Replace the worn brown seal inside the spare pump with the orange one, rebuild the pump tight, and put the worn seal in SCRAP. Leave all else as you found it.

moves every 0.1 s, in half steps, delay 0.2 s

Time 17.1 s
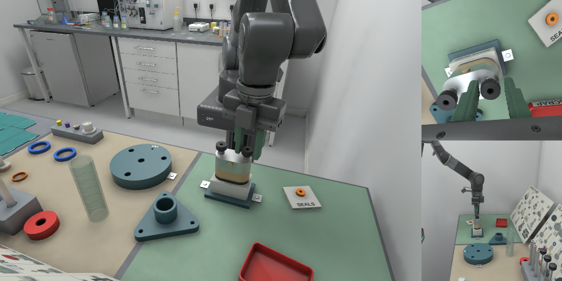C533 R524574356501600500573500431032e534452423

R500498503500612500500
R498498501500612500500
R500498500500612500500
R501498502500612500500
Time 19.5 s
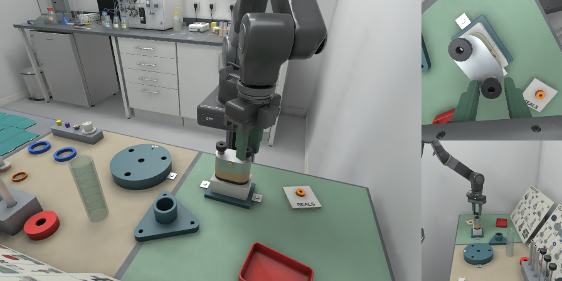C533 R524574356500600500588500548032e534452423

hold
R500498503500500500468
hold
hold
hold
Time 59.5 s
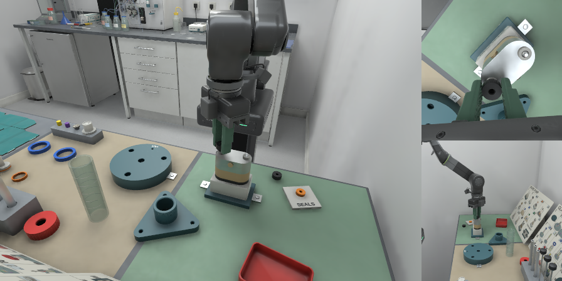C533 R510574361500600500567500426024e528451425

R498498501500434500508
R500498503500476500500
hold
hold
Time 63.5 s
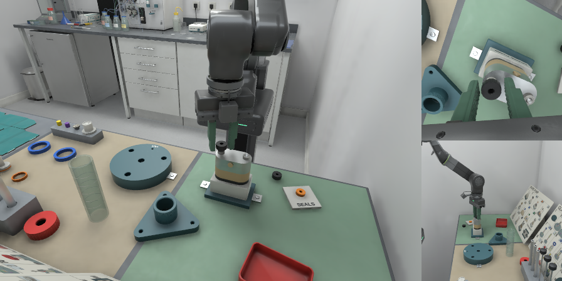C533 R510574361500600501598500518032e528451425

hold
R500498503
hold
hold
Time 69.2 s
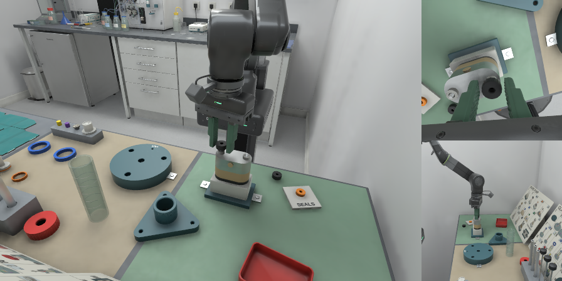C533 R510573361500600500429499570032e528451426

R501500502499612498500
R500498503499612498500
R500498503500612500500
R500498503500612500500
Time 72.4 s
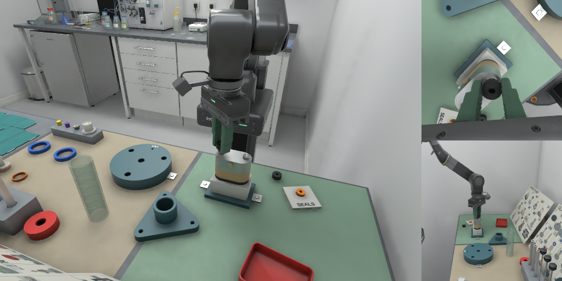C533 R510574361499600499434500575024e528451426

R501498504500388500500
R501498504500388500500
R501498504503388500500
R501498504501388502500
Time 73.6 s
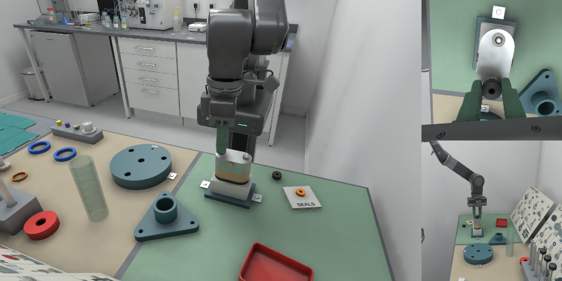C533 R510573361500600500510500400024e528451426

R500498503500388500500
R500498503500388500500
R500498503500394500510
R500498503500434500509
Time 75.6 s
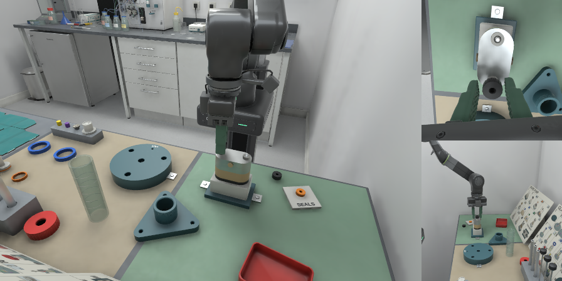C533 R510573361501600500465500406033e528451426

R500498503498612501500
R498498501498612501500
R500498503500612500500
R500498503500614500500
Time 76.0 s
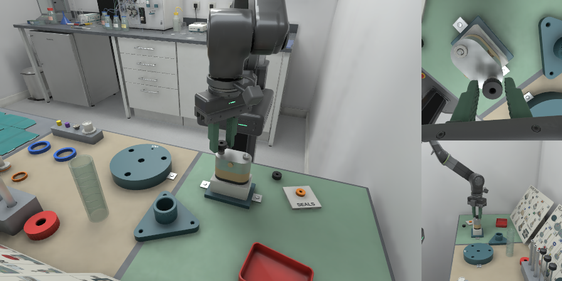C533 R510573361500600500407500463033e528451426

R500500503500614500500
R500500503500612500500
R498498501498612501500
R498498501498612501500
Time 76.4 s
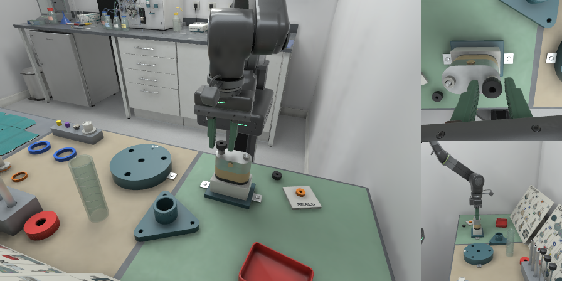C533 R510573361500600500411500545033e528451426

R500498503500612500500
R500500503499612498500
R501500502498612501500
R501498502500612500500
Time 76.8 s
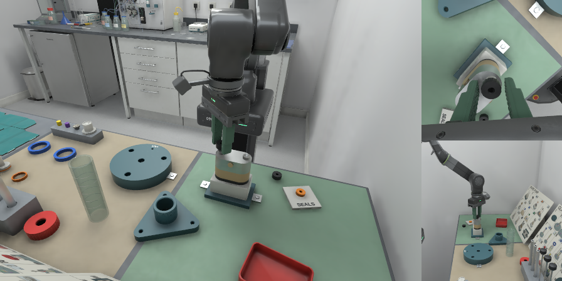C533 R510573361500600500474499596033e528451426

R501498502500612500500
R500498503498612501500
R500498503498612501500
R500498503500612500500
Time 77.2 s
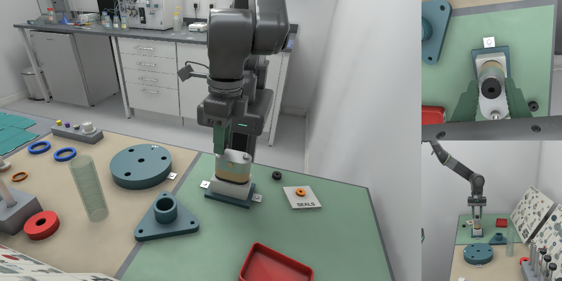C533 R510573361500600501554500584033e528451426

R498500501500604500500
R498500501500566500500
hold
R501498502
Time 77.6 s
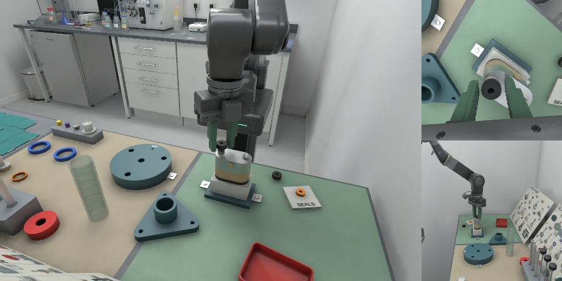C533 R510573361500600501597500523033e528451425

R501498502498500501468
hold
hold
hold
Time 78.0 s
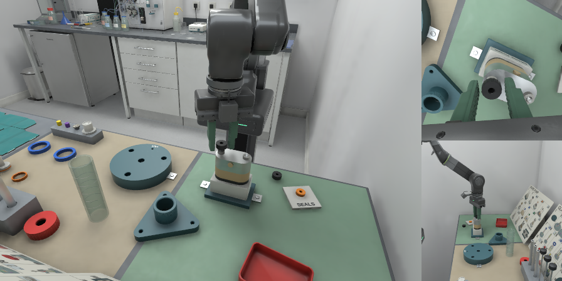C533 R510573361500600500598500518033e528451426

hold
hold
R500498503500456500500
R500498503502410499500
R500498503502394499500
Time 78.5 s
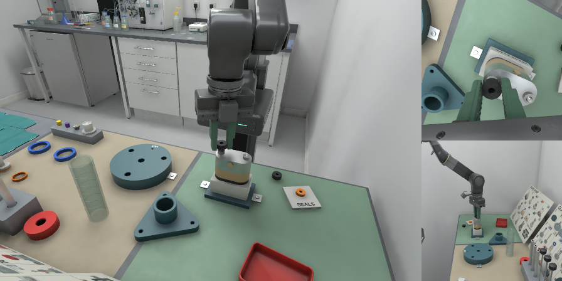C533 R510573361500600500598500522023e528451426

R500498503500394500500
R500500503500394500500
R500500503502394499500
R500500503502392499500
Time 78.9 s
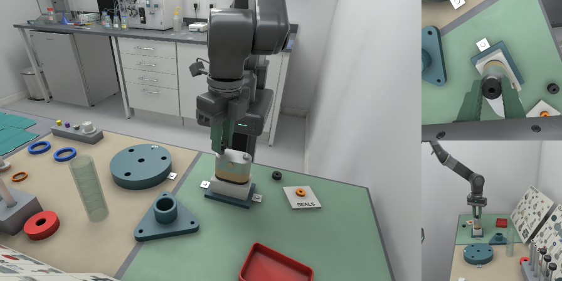C533 R510573361499600500554500584023e528451426

R500500503502392499500
R500500503502394499500
R500500503500394500500
R500500503500392500500
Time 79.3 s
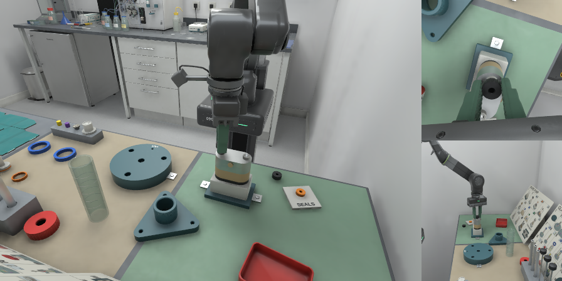C533 R510573361500600500477500597023e528451426

R500500503503392500500
R500498503501394502500
R500498503500394500500
R500498503500394500500
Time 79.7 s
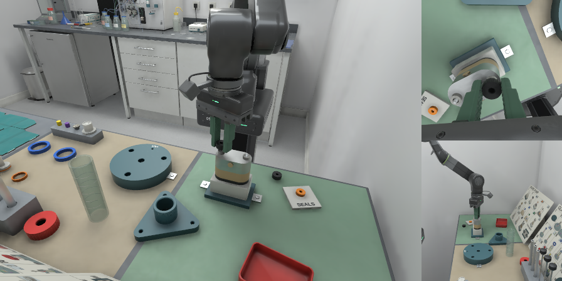C533 R510573361500600500414500552023e528451426

R500496503500392500500
R500496503500392500500
R500496503500394500500
R500494503500394500500
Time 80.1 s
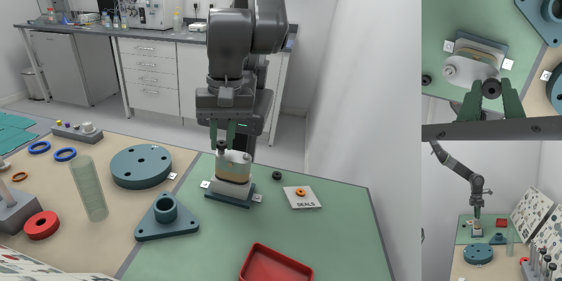C533 R510573361500600499403500475023e528451426

R500494503500394500500
R500494503500392500500
R500492503500392500500
R500492503500394500500
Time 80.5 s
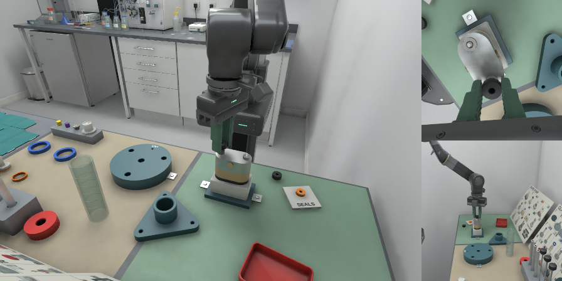C533 R510573361500600500450500413023e528451426

R500496503500402500500
R501498502500438500500
R501500502500476500500
hold
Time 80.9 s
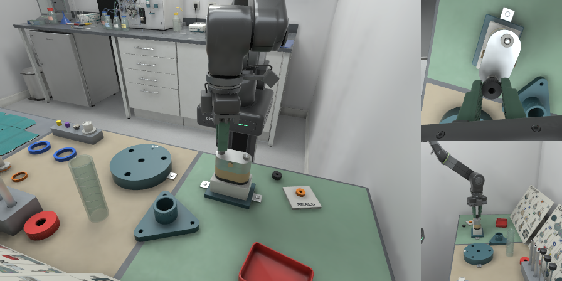C533 R510572361501600500521500402023e528450427

hold
R498482504500518500500
R498470510500534500500
R495484525500538500500
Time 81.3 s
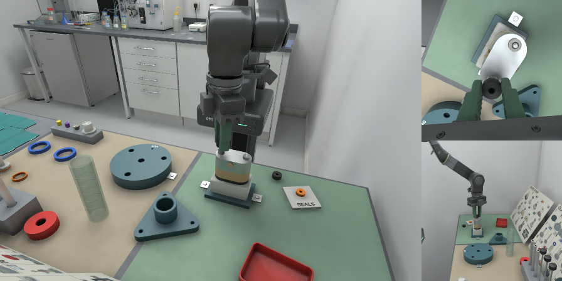C533 R510572361500600500524500403023e528450427

R491512542500538500500
R486528551500540500500
R484532555500540500500
R487534556500538500500
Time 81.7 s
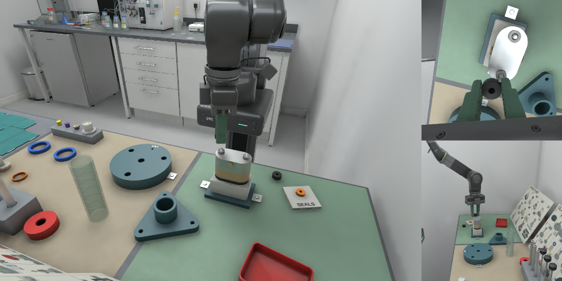C533 R508571367501600500496500400023e527448431

R488536554500538500500
R487540550500538500500
R487544547501538502500
R489550540501538502500
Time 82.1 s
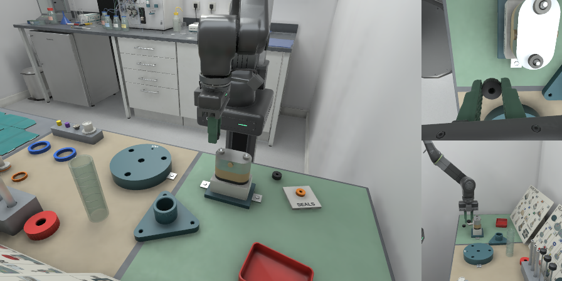C533 R505579379501600500467500406023e525448432

R491554533498538501500
R494558524498540501500
R496560517500540500500
R498560510500538500500
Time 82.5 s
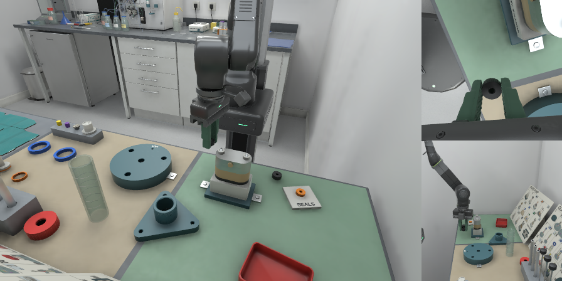C533 R503590387500600500441500419023e524451425

R500552506500536500500
R501534502500522500500
R501518502500506500511
hold
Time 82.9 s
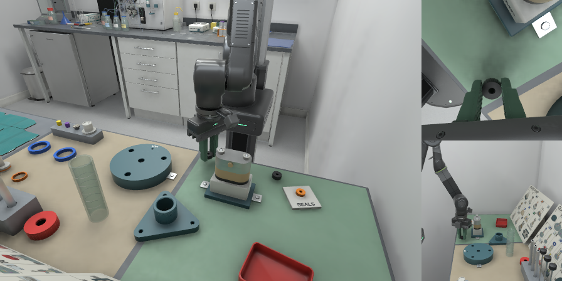C533 R503602388500600500421500438023e522458414

hold
hold
hold
hold
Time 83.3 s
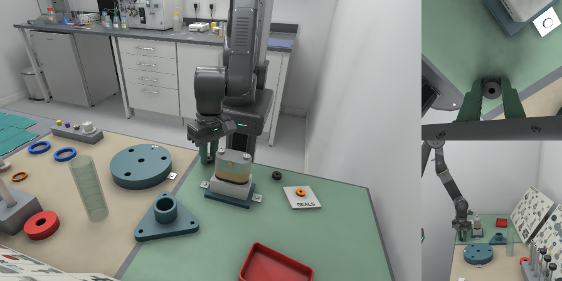C533 R503604388500600500421500439032e522458413

hold
hold
R500476500500516500500
R502450499500532500493
R509426489498538501500
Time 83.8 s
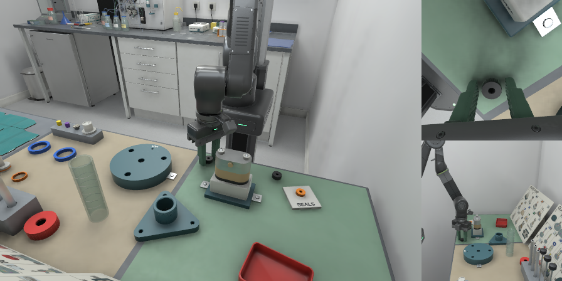C533 R503602388500600500418500442034e522457415

R518414475500538500500
R528416458500538500500
R538428445500538500500
R544440434500538500500
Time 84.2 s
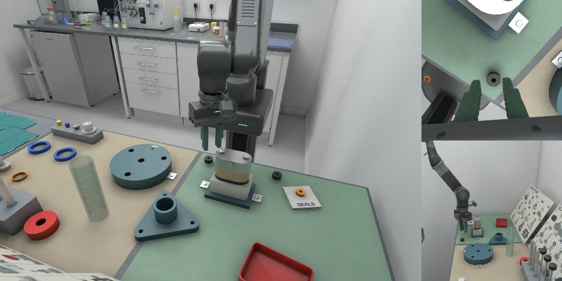C533 R506585383500600500405500468027e526449429

R547446429500538500500
R548454426499538498500
R549460428499538498500
R541474437500538500500
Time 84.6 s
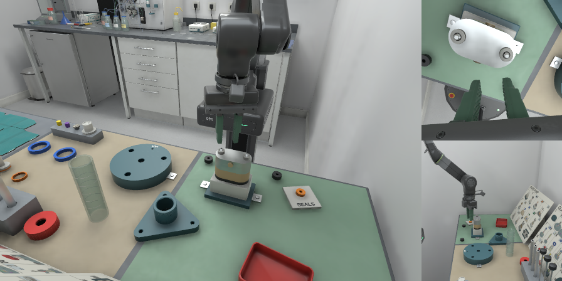C533 R516573367500600500400500496027e531449431

R533492452500538500500
R519516473499536498500
R506534492499534498500
R498532501500522500500
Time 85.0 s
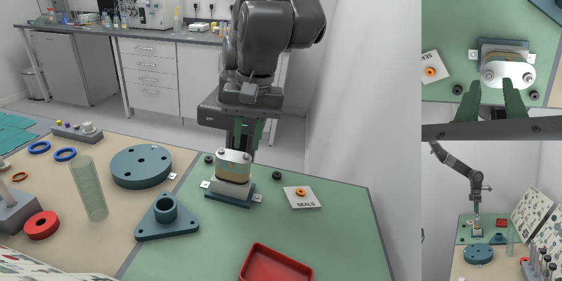C533 R524571356500600500403500524027e534451425

R498518501
R500506503
hold
hold
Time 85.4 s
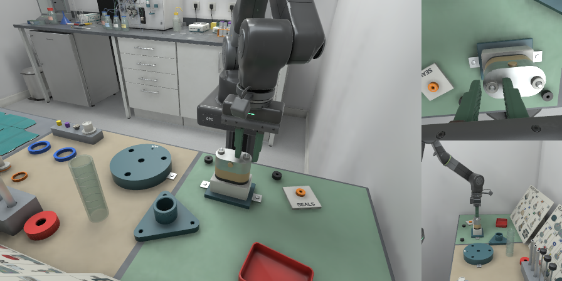C533 R524576356500600500406500534027e534453422

R500498503499500498473
hold
hold
hold
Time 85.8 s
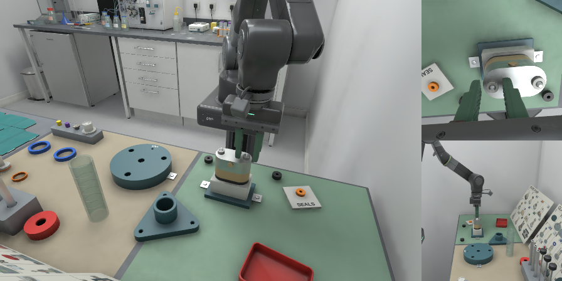C533 R524576356500600500406500533027e534453422

hold
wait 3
R500478503
R498458504
R500468516
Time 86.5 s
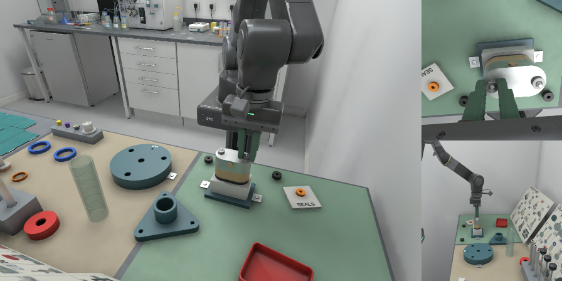C533 R524575356500600500406500533015e534452423

R501494533
R504524554
R505546571
R505562577
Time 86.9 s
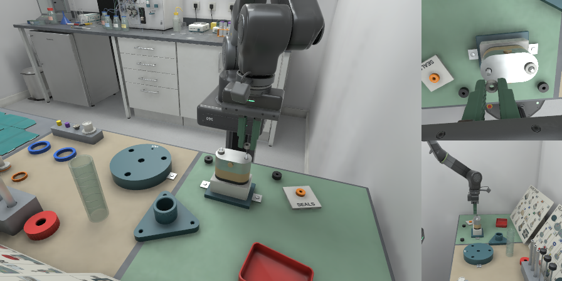C533 R524573363500600500406500533015e534450428

R504574573
R502586556
R502590537
R501580520
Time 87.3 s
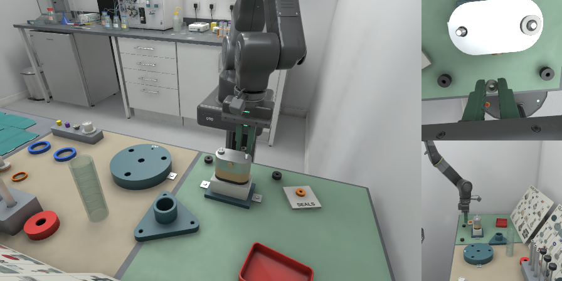C533 R525589377500600500406500533015e535452424

R499564508
R500540503
R500520503498500501512
R500506503
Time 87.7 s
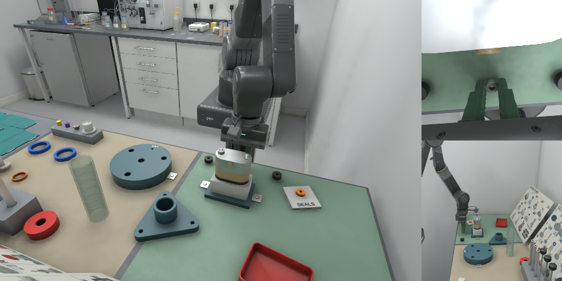C533 R525603380500600500406500533015e537459412

R500502503500500500500
hold
hold
hold
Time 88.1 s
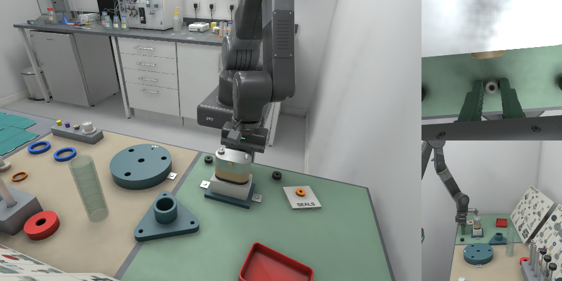C533 R525605380500600500406500534027e538460411

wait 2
R500474500
R497446497
R489422491
R482410481
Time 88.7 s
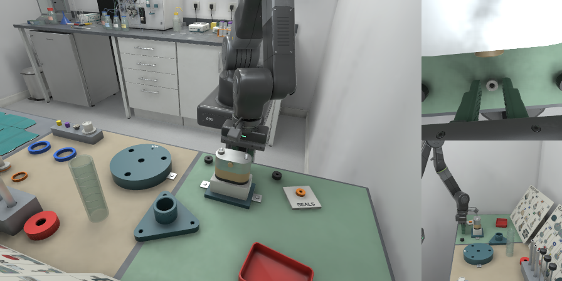C533 R525599379500600500406500533027e537456416

R471408469
R463416458
R456426448
R454436445
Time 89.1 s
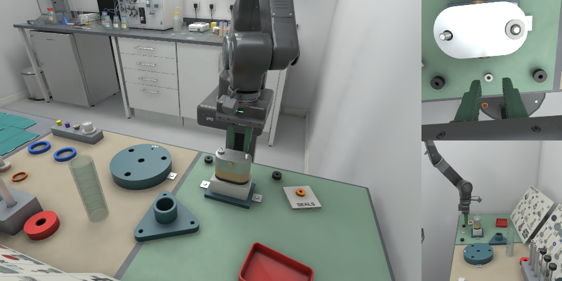C533 R519580373500600499406500533027e532449429

R459456451
R468478462
R482510479
R493532495
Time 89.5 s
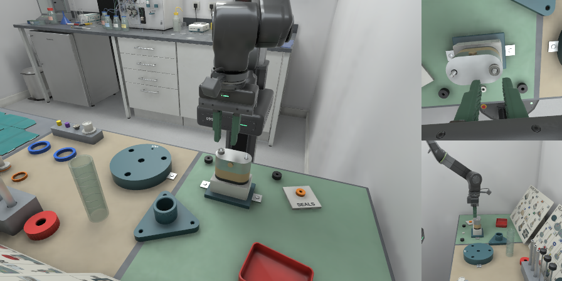C533 R511570362500600500406500533027e528449428

R500532503
R500520503
hold
hold
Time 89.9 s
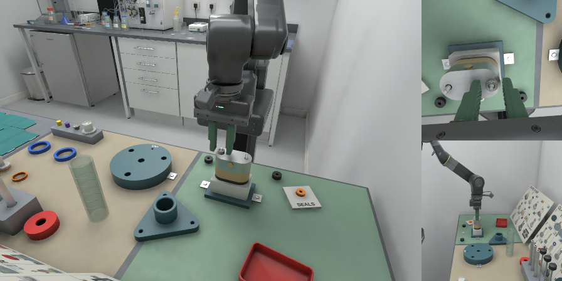C533 R510576361500600500406500533027e528452424

R500498503500500500473
hold
R501500502
hold
hold
